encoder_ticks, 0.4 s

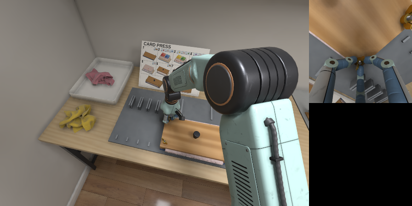R joints -27 40 94 -4 41 -74, 459 248 79, -3 -1 -100, -24 97 0, 18, tips 0 -18 145, 14 8 144, -15 8 144. Torso joints 293. Base. Camera 44 227 738, 60 14 -79, 23 -97 0
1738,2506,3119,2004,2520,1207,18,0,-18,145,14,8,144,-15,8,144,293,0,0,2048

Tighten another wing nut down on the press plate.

1738,2513,3118,2004,2515,1207,11,0,-16,144,11,6,143,-12,7,143,293,0,0,2048
